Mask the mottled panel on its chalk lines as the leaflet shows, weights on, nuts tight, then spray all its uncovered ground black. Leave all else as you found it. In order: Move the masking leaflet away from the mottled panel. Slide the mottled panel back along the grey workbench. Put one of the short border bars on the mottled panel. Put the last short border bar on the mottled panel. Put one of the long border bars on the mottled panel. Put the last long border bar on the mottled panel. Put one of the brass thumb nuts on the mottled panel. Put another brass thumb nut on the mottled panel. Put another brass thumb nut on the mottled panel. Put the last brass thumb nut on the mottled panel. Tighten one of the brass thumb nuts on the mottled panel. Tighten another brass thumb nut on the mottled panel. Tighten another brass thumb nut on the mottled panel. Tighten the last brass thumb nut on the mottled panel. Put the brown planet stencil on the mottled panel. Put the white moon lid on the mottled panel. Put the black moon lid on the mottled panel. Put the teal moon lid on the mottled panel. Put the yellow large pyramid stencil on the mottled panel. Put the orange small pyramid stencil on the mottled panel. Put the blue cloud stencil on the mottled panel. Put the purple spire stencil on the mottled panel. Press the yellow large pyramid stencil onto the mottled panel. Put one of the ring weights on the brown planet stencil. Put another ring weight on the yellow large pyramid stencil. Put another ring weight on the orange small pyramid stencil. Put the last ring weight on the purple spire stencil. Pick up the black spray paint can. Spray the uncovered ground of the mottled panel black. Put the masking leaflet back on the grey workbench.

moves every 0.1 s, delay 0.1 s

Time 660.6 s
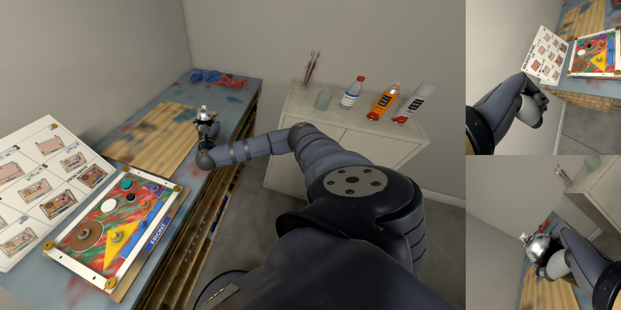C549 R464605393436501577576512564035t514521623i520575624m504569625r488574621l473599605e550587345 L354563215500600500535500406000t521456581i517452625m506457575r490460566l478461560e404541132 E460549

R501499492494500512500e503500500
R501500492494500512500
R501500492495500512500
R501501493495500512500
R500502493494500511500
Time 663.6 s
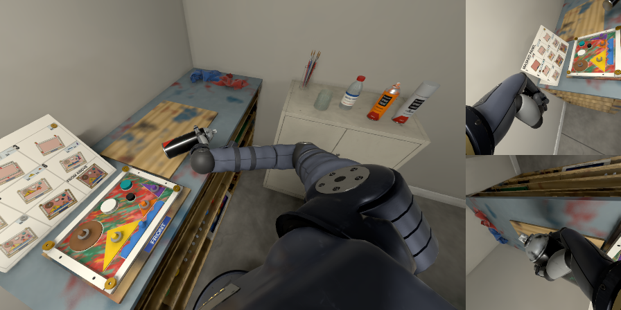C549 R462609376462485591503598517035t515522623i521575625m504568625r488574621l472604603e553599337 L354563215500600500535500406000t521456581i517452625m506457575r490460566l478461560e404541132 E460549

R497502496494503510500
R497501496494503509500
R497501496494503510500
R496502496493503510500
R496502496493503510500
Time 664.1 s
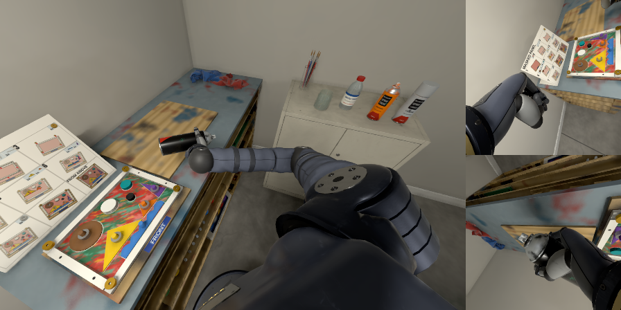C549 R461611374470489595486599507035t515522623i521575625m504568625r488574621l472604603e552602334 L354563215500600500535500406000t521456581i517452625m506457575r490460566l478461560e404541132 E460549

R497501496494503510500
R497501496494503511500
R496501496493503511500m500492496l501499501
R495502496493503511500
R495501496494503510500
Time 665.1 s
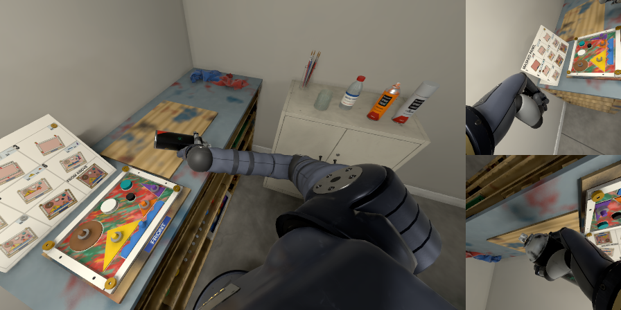C549 R458613371481500598459591492035t516522623i521575625m504568624r488573621l473603603e550607331 L354563215500600500535500406000t521456581i517452625m506457575r490460566l478461560e404541132 E460549

hold
R498500498497501504500 L498500508501501500500
R496501497494503508500 L495500520503503500500
R495502496492504511500 L491500536506505500500
R494501496492504511500 L487501550508506500500
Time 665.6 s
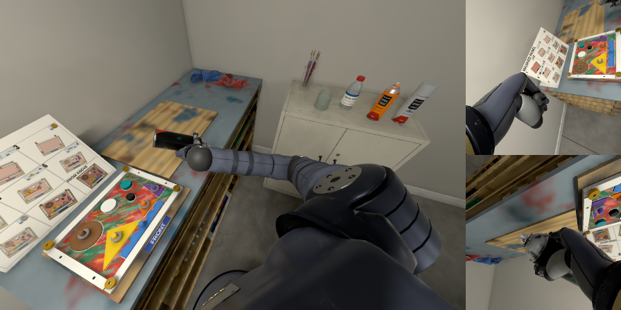C549 R457614370482503598453588489035t516522623i521575625m504568624r488573621l473603603e549608330 L352563219500600502533502406000t521456581i517452625m506457575r490460566l478461560e401542134 E460549

R493501496492504511500 L486502558510507499500
R493501496491504512500 L488503561511507499500
R493502496491504512500 L491503561511507499500
R493500496491504512500 L494503561512507498500
R493500495490505512500i499484497m500491496r500494498l499500500 L499505562513507496500
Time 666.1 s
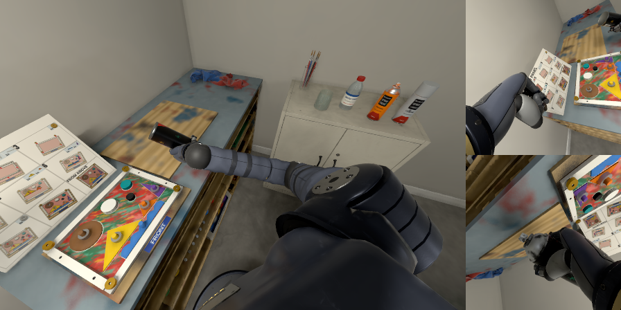C549 R454615368488516598435573480035t516522623i521575625m504568624r488573621l473603603e547612326 L346564251504598520521519404000t521456581i517452625m506457575r490460566l478461560e383551154 E460549

R492501495490505512500 L504507562514506495500
R491500496490505512500 L509508561515505494500e488516534
R491499496490505512500 L514508559517504493500
R491499495489505513500t501524495 L519508558518503491500
R490499495489505513500 L524510556518502489500
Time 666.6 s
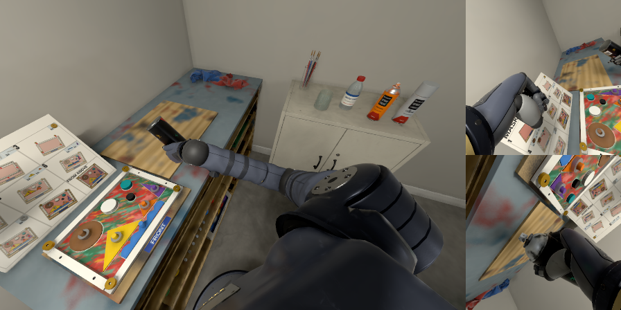C549 R449616366492532594419553475034t516522623i521575624m504567624r487572620l472602603e543616322 L349567285517588544513542410000t521456581i517452625m506457575r490460566l478461560e374561175 E460549

R489499495488505513500 L528510553519500487500
R489498496488505513500 L533511551520498485500
R489497496488505513500 L535511544520496483500e508535522
R489497495487505513500 L536510537519495482500e511535518
R488496495487505513500t500524494m501492497 L535511529517493482500
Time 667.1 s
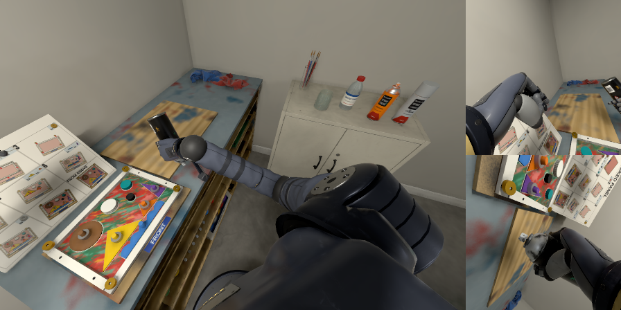C549 R443617363491551586407525475034t516522623i521575624m504567624r487572620l472602603e538619317 L366572315536560571528565430000t521456581i517452625m506457575r490460566l478461560e375578190 E460549

R487495496486505513500 L533512522515492482500
R487495496486506513500 L529512516513491482500
R486494497486506513500 L527512511511490483500
R486493497485505513500 L525514506509490484500
R486492498485505513500 L523515503508490484500e520527505
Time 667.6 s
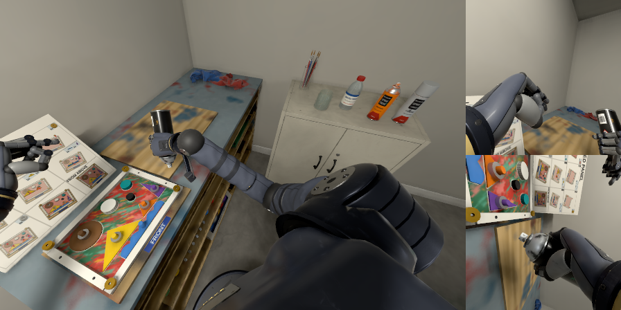C549 R436615360485569570402496483034t516522623i521575624m504568624r487572620l472602603e530622312 L383577328538526589560566455000t521456581i517452625m506457575r490460566l478461560e383595197 E460549

R485491498484506512500e486499497 L521515501507490485500e524530506
R485490499484506512500e488496504 L520516500506490486500e524528505
R485489500484505512500e492494508 L519517497505490487500
R485490500483505512500t499523495r501495499e493494508 L518518495504490488500
R484489501483505513500e494494509 L518518494504490488500
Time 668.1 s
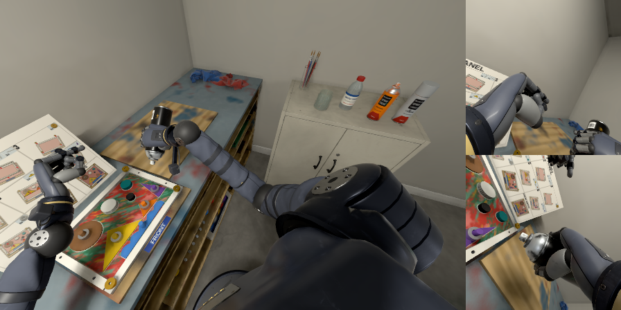C549 R427612359473583548405470499034t516522623i521575624m504568624r487572621l472602603e524621312 L393585329525505597583551476000t521456581i517452625m506457575r490460566l478461560e394610199 E460549

R484489501484505513500e495495507 L518519493503491488500
R485488502485505513500e496495506 L518520494503491488500
R486488502485505513500e497496504 L519520496504491488500
R489490502488504511500e498497504 L519517503504492490500
R492493501492502509500e502497506 L518512512503494493500
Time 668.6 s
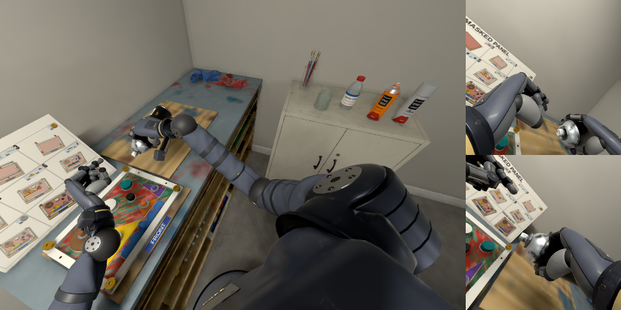C549 R417606359456586524415451520034t515522623i521575624m504568624r488572621l472602603e521618316 L402596326507495600595531495000t521456581i517452625m506457575r490460566l478461560e411623201 E460549

R495496500496501505500e503497505 L514507518
Re501498502 L510503519501499499500
L505501513
L502500504
hold
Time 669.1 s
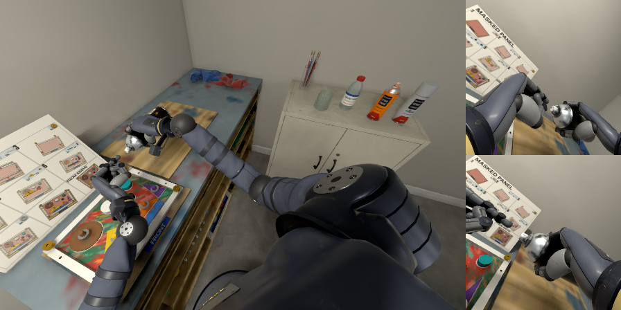C549 R415605359449584518420446526034t515522623i521574624m504568624r488572621l472602603e521617317 L409599334500491600597525502000t521456581i517452625m506457575r490460566l478461560e420626210 E460549

hold
hold
hold
hold
hold
